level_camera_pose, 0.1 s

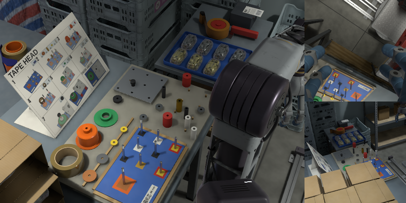R 370 830 768, 1 100 0, 12 0 -99, 87, tips 18 -54 147, 18 49 147, -18 49 147, -18 -49 147. Base. Camera 1169, 0 72 69, 100 0 0
R593707442501600500512500401087t500500500i500500500m500500500r500500500 B500500500

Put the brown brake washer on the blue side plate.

R577710448500600501535501406070t500508500i500489491m500489491r500511491
